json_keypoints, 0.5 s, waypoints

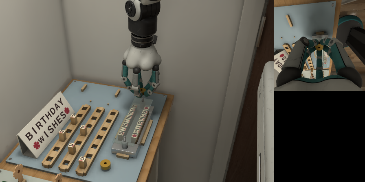R 454 -279 83, 0 0 -100, -55 83 0, 20, tips 0 -17 147, 16 -6 147, 10 14 147, -12 16 147, -18 -6 146. Base. Camera 234 445 597, 25 -78 -57, -95 -31 0
{"arm": {"points": [453.7, -278.6, 203.0, 464.8, -295.4, 83.0, 442.5, -261.8, 83.0], "thumb": [0.0, -17.4, 146.5], "index": [16.2, -5.7, 147.1], "middle": [10.1, 14.4, 147.2], "ring": [-11.6, 15.6, 147.3], "little": [-17.8, -5.7, 146.0]}, "base": [0.0, 0.0, 0.000]}

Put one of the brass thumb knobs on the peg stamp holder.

{"arm": {"points": [451.1, -276.0, 201.5, 459.5, -285.6, 81.5, 442.4, -266.3, 81.5], "thumb": [0.0, -11.9, 144.1], "index": [9.4, -1.6, 143.3], "middle": [5.7, 6.9, 142.7], "ring": [-5.1, 8.1, 142.8], "little": [-11.3, -3.8, 142.6]}, "base": [0.0, 0.1, 0.001]}
